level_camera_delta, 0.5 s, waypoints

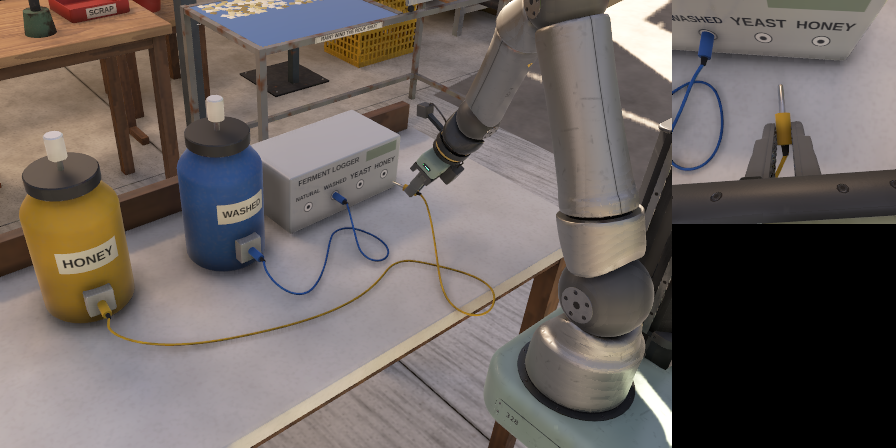R 182 701 1119, -39 87 32, 64 0 77, 14. Base. Camera 786, 2 58 81, 100 -3 0

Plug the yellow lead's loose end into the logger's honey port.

R498527549500520500486 B500500500
